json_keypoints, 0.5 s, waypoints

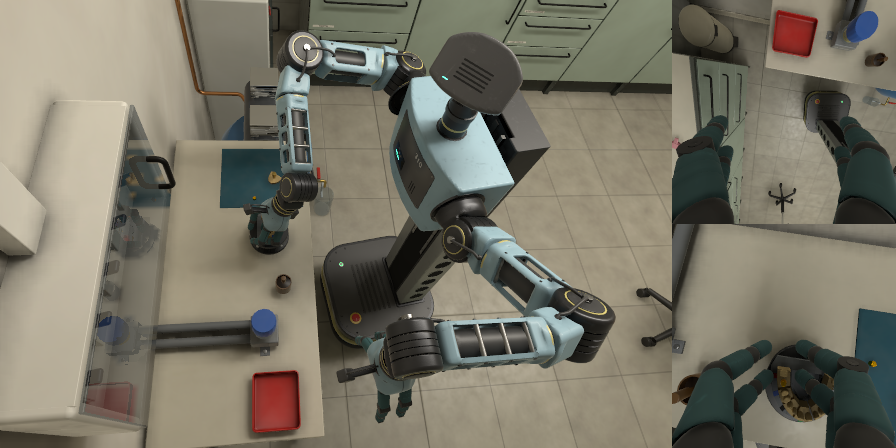R 490 19 83, 44 0 -90, 1 -100 0, 24, tips 19 -20 131, 19 20 131, -19 20 131, -19 -20 131. L 342 456 338, 0 0 -100, 0 -100 0, 112, tips 19 66 131, 19 -66 131, -19 -66 131, -19 66 131. Base. Camera 536 535 1133, -21 -42 -88, -96 24 12
{"right": {"points": [437.0, 18.7, 190.7, 489.6, 40.6, 82.9, 490.0, -3.2, 83.1], "thumb": [18.6, -20.0, 131.4], "index": [18.6, 20.0, 131.3], "middle": [-18.6, 19.8, 131.3], "ring": [-18.6, -20.0, 131.3]}, "left": {"points": [341.8, 456.2, 458.5, 341.6, 390.1, 338.6, 341.6, 521.8, 338.3], "thumb": [18.6, 66.1, 131.0], "index": [18.6, -66.1, 131.0], "middle": [-18.6, -66.1, 131.0], "ring": [-18.6, 66.1, 131.0]}, "base": [0.0, 0.0, 0.000]}

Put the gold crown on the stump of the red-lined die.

{"right": {"points": [437.0, 18.7, 209.8, 489.6, 41.5, 101.9, 490.0, -4.0, 102.1], "thumb": [18.6, -20.6, 131.5], "index": [18.6, 21.3, 131.2], "middle": [-18.6, 21.1, 131.3], "ring": [-18.6, -20.7, 130.9]}, "left": {"points": [341.9, 456.0, 458.5, 341.7, 390.0, 338.6, 341.6, 521.7, 338.4]}}
